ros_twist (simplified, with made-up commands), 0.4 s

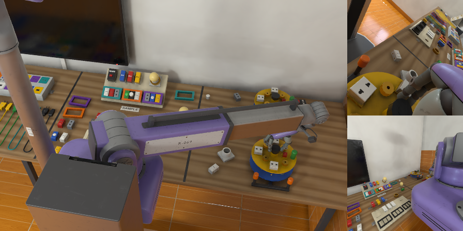R 400 -518 123, 0 0 -100, -7 100 0, 32, tips 15 23 122, 24 70 123, 6 70 123, -9 31 78, -18 32 70. Base. Camera -623 -305 1312, 68 13 -72, 19 -98 0

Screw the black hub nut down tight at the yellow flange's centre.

twist: {linear: {x: -0.001, y: -0.001, z: -0.001}, angular: {x: 0.00, y: 0.01, z: -1.88}}
gripper: {position: 0.014}
thumb: {thumb_x: 0.005, thumb_y: 0.039, thumb_z: -0.015}
index: {index_x: -0.004, index_y: -0.027, index_z: -0.007}
middle: {middle_x: 0.000, middle_y: -0.021, middle_z: -0.009}
ring: {ring_x: 0.000, ring_y: -0.003, ring_z: -0.011}
little: {little_x: 0.006, little_y: -0.001, little_z: -0.017}
cmd_vel: {linear: {x: 0.000, y: 0.000}, angular: {z: 0.000}}
